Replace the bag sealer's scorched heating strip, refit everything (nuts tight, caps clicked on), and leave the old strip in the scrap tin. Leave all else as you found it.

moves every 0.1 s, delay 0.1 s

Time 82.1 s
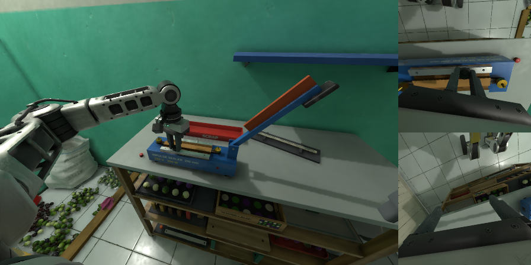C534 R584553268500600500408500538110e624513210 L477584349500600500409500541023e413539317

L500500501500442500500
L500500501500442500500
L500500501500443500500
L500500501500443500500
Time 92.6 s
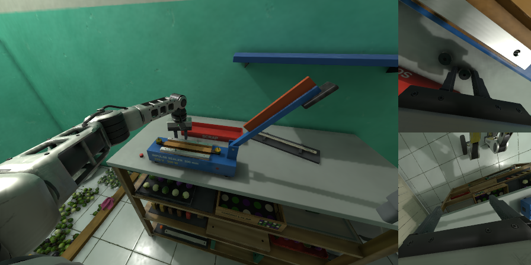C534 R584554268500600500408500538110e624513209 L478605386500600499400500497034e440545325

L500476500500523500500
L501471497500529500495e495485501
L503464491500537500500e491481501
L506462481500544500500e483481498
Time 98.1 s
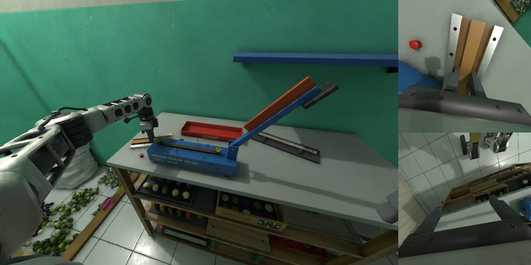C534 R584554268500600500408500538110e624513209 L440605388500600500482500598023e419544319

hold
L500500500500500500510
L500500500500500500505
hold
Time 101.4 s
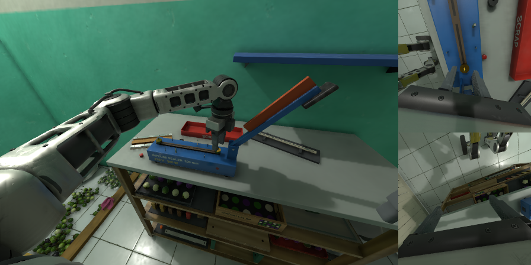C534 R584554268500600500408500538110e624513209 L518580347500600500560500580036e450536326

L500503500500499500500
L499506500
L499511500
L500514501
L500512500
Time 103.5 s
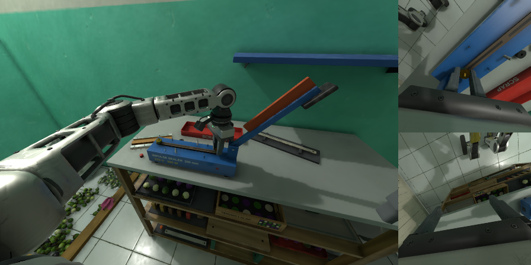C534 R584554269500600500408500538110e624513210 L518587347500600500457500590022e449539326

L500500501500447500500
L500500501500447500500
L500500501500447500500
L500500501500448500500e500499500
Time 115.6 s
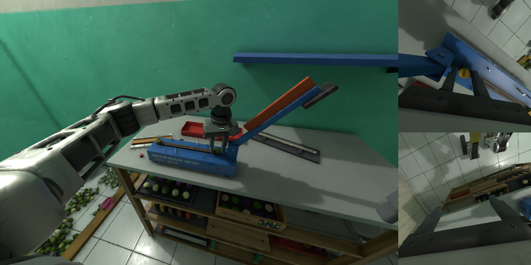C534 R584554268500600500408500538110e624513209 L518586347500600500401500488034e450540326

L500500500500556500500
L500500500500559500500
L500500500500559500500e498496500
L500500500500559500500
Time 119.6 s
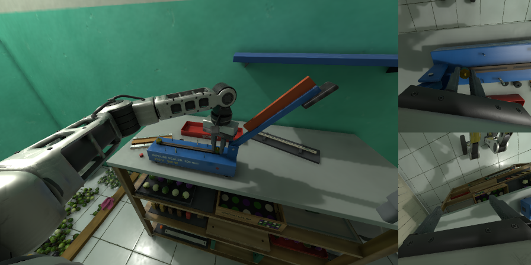C534 R584554268500600500408500538110e624513210 L518586347500600500410500544022e450539326

L500500501500460500500e500500500
L499500501500483500500
hold
hold
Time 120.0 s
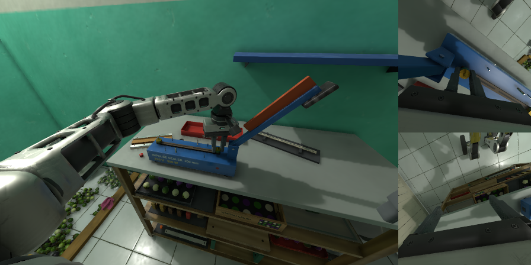C534 R584554268500600500408500538110e624513210 L518585347500600500401500488022e450539326

L500500501500500500512
hold
L500500500500502500500
L500500500500520500500
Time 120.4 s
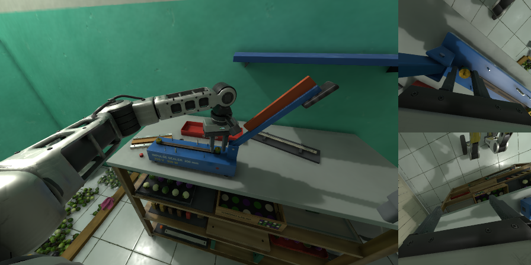C534 R584554268500600500408500538110e624513209 L518586347500600500401500487034e450539326

L500500500500543500500
L500500500500556500500
L500500500500559500500e499497500
L500500500500559500500
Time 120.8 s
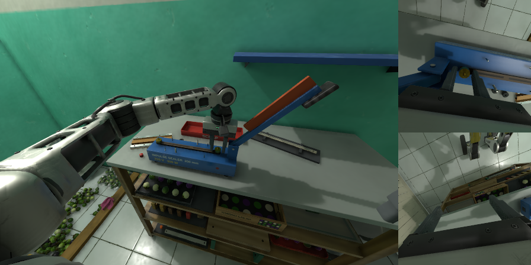C534 R584554268500600500408500538110e624513210 L518585347500600500408500538034e450539326

L500500500500559500500
L500500500500559500500e498495500
L500500500500559500500
L500500500500559500500
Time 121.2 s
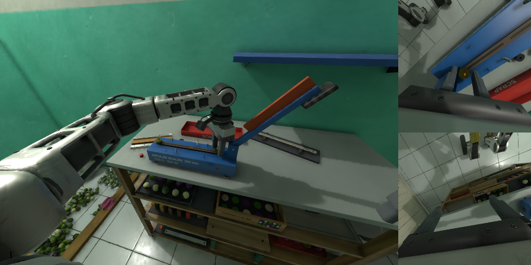C534 R584554268500600500408500538110e624513209 L518586347500600500470500595034e449538326

L500500500500559500500
L500500500500560500500
L500500500500560500500
L500500500500559500500e499497500
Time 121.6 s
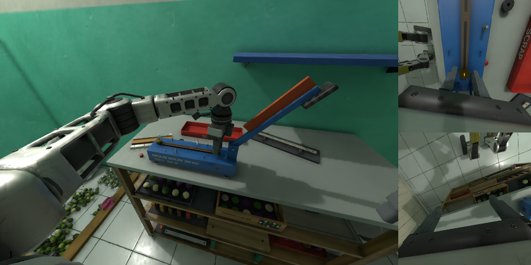C534 R584554268500600500408500538110e624513209 L518586347500600500554500584034e449538326

L500500500500559500500
L500500500500559500500
L500500500500559500500
L500500500500559500500e499496500
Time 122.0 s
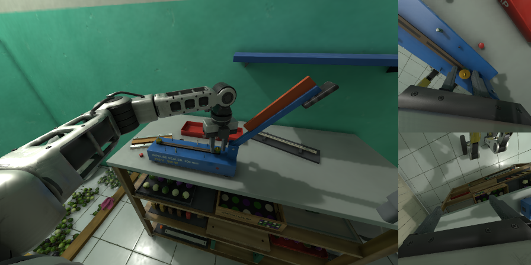C534 R584554268500600500408500538110e624513209 L518586347500600500599500513034e449537326

L500500500500558500500
L500500500500540500500
L500500500500516500466
hold
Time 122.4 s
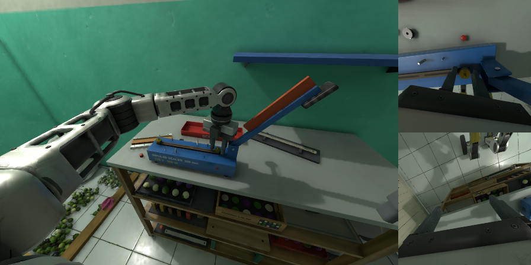C534 R584554269500600500408500538110e624513210 L518586347500600500580500441034e449536326

hold
hold
L499500500500498500500
L499500500500480500500
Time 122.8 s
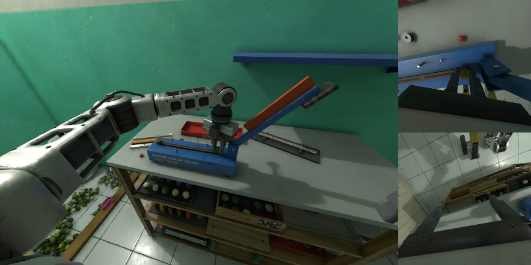C534 R584554268500600500408500538110e624513210 L518586347500600500579500439022e449536326

L499500500500458500500
L499500500500444500500e499500500
L499500500500441500500
L499500500500441500500
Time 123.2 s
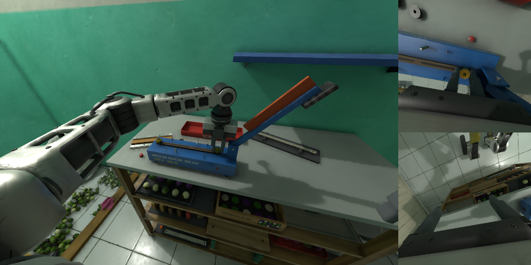C534 R584554268500600500408500538110e624513209 L518586347500600500599500486022e449537326

L499500500500441500500
L500500500500441500500e500500500
L500500500500441500500
L500500500500441500500
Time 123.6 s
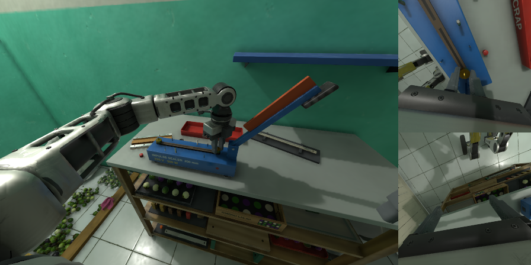C534 R584554269500600500408500538110e624513209 L518586347500600500575500566022e449538326

L500500500500440500500e499499500
L500500500500440500500
L500500501500441500500
L500500501500441500500
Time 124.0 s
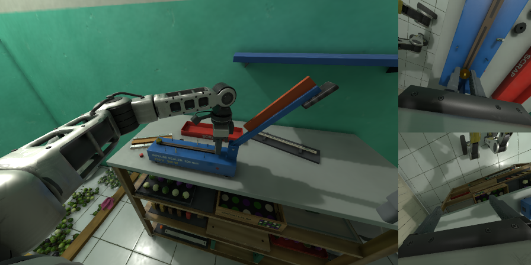C534 R584554268500600500408500538110e624513209 L518586347500600500497500600022e449537326

L500500501500441500500
L500500501500441500500e500500500
L500500501500441500500
L500500501500440500500
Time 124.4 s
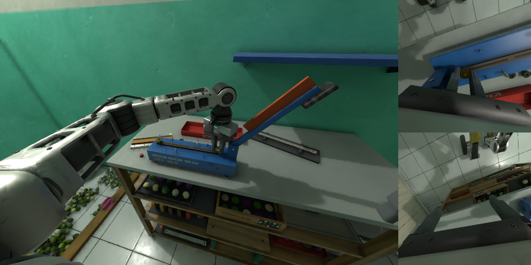C534 R584554269500600500408500538110e624513210 L518586347500600500422500562022e449539326

L500500501500442500500
L500500501500460500500
L499500501500483500500
hold
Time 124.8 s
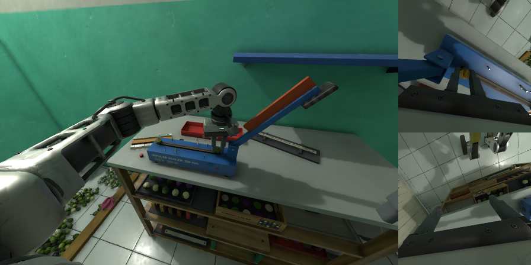C534 R584554269500600500408500538110e624513210 L518586347500600500400500491022e450540326

hold
L500500501500500500512
hold
L500500500500502500500
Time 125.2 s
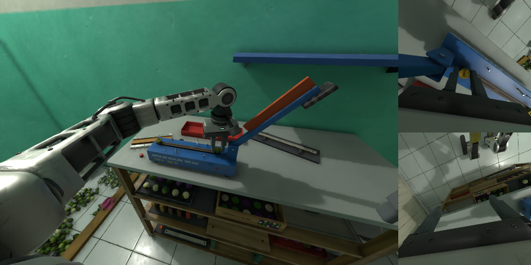C534 R584554268500600500408500538110e624513210 L518586347500600500401500487034e450540326

L500500500500520500500e498496500
L500500500500543500500
L500499500500556500500
L500500500500559500500
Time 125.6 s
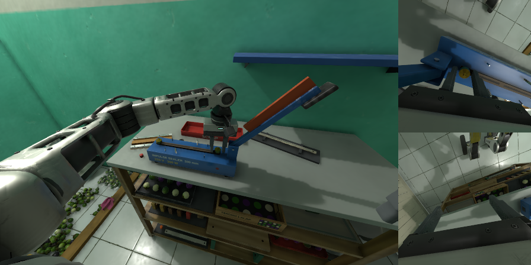C534 R584554269500600500408500538110e624513209 L518586347500600500402500517034e449539326

L500500500500559500500e499497500
L500500500500559500500
L500500500500559500500
L500501500500559500500
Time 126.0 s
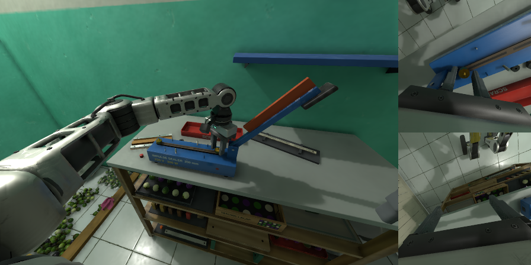C534 R584555269500600500408500538110e624513209 L518586347500600500450500586034e449539326

L500500500500560500500e499497500
L500500500500560500500
L500500500500559501500
L500500500500559500500
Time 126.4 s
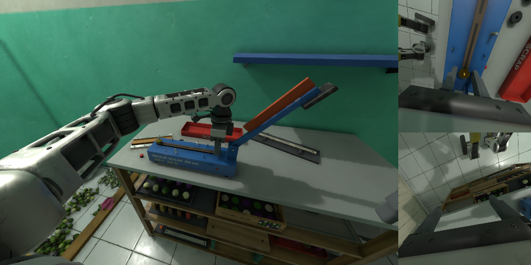C534 R584555268500600500408500538110e624513209 L518586347500600500535500594034e449538326

L500500500500559500500e498496500
L500500500500559500500
L500499500501559500500
L500499500500559500500
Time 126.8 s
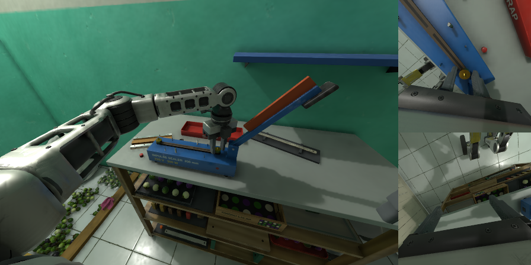C534 R584554268500600500408500538110e624513209 L518586347500600500594500534034e449537326

L500500500500559500500
L500501500500558500500e499498500
L500501500500540500500
L500500500500516500466
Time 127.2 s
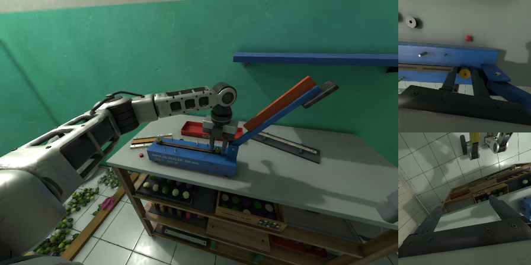C534 R584554268500600500408500538110e624513209 L518586347500600500587500451034e449537326

hold
L499499500500500500500
hold
L499499500500498500500
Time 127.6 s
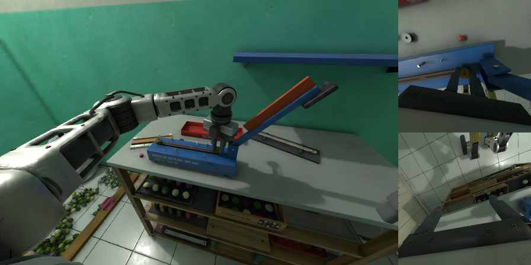C534 R584554268500600500408500538110e624513209 L518586347500600500579500438022e449537326

L499499500500480500500
L499499500500457500500
L499499500500444500500e499498500
L499499500500441500500
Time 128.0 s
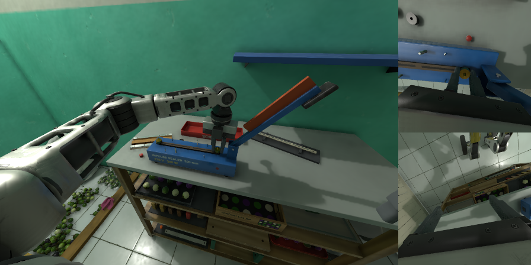C534 R584554268500600500408500538110e624513209 L518586347500600500597500474022e449537326

L499499500500440500500
L499499500500440500500
L500499500500440500500
L500499500500440500500e500499500
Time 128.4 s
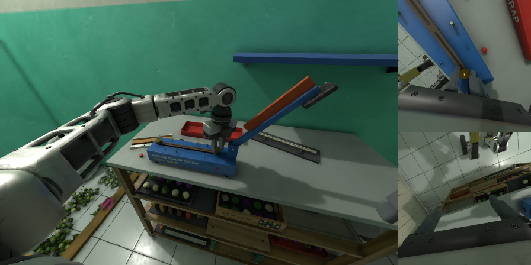C534 R584554268500600500408500538110e624513209 L518586347500600500582500557022e449537326

L500499500500440500500
L500499500500441500500
L500499500500441500500
L500499501500441500500e500499500
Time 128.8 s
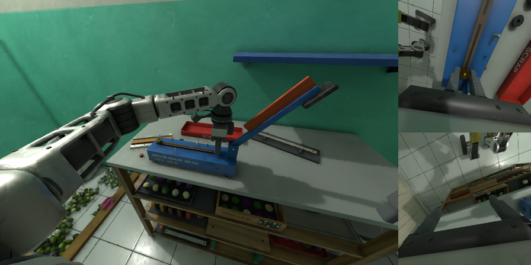C534 R584554268500600500408500538110e624513209 L518586347500600500508500600022e449538326

L500499501500440500500
L500499501500440500500
L500499501500441500500
L500499501500441500500e500500500
